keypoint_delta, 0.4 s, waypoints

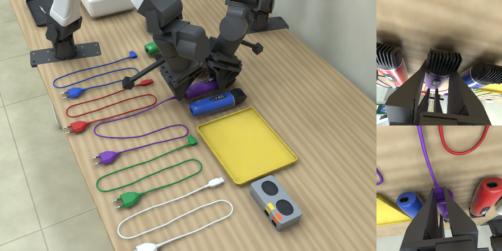R -10 724 807, 34 92 18, -46 -1 89, 15. L 96 730 868, -44 87 -23, 46 0 -89, 39. Camera 750, 2 72 69, 100 -2 0

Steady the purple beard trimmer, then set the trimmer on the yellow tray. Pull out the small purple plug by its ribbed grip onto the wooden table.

R452497479437517480452516465 L506498504503504511510503492
